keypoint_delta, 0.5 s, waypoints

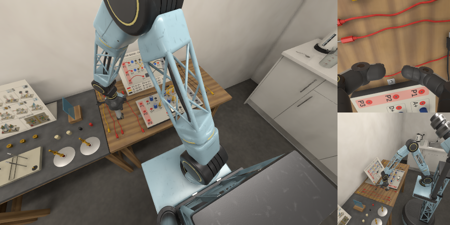R -314 695 473, -2 100 7, -22 -7 97, 24, tips 0 -25 158, 30 125 157, 0 22 160, -30 125 157. Base. Camera 789, 0 83 56, 100 0 0

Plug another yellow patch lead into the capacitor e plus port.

R421521459515497490563497487t500500500m500500500r500500500 B500500499
